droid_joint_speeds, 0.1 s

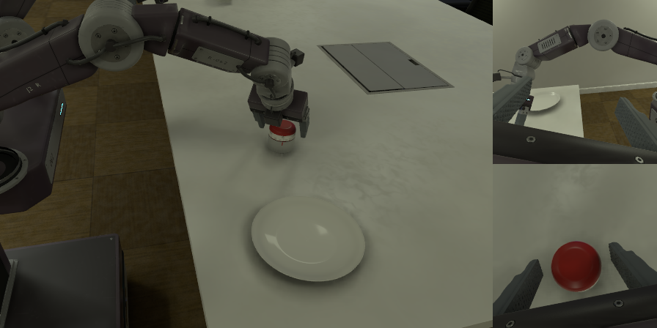R joints 4 55 55 37 56 -77, 650 -97 56, 34 48 -81, 82 -57 1, 88. L joints 29 31 95 68 111 30, 408 120 277, -1 -100 -7, -95 3 -32, 110. Torso joints 471. Camera 344 -829 543, 23 76 -61, 97 -25 5

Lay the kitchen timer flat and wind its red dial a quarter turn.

[-0.02, 0.01, -0.03, -0.01, 0.02, 0.03, 0.56, 0.00, 0.00, 0.00, 0.00, 0.00, 0.00, 0.00, 0.000]
